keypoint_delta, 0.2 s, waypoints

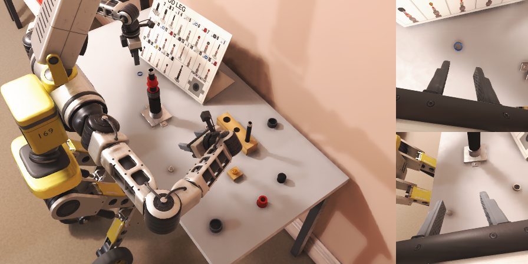R -26 1035 784, -54 63 55, 71 0 70, 60. L -253 1082 1234, -1 100 0, 33 0 -94, 42. Base. Camera 1186, 0 78 62, 100 0 0

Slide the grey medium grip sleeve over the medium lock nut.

R498485452527538466523539469 L505549512509501505497500500
